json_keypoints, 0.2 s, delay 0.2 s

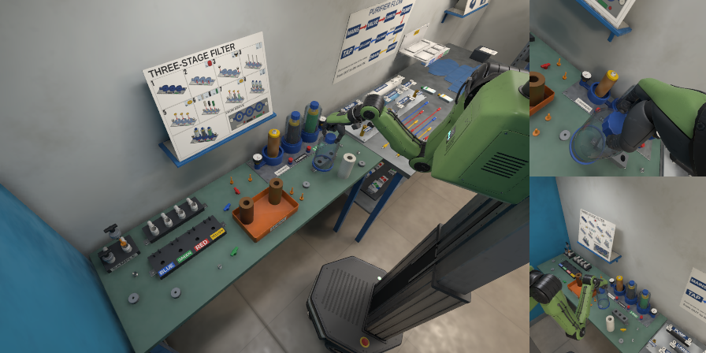R 437 -219 279, 1 0 -100, 96 -26 1, 22, tips 14 21 124, 14 72 125, 6 45 63, -10 43 56. Base. Camera 323 649 1010, 27 -58 -77, -89 -46 3
{"arm": {"points": [436.0, -218.6, 399.5, 416.6, -213.5, 279.3, 457.1, -224.5, 279.7], "thumb": [14.4, 21.2, 123.9], "index": [14.5, 71.9, 125.0], "middle": [6.4, 44.5, 63.0], "ring": [-9.9, 42.7, 55.6]}, "base": [0.0, 0.0, 0.000]}

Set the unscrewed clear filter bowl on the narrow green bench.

{"arm": {"points": [395.1, -207.3, 330.4, 381.9, -204.2, 210.4, 408.0, -209.0, 210.4], "thumb": [15.2, 37.3, 120.0], "index": [16.8, 55.4, 121.1], "middle": [6.3, 44.6, 62.9], "ring": [-9.9, 42.8, 55.5]}}
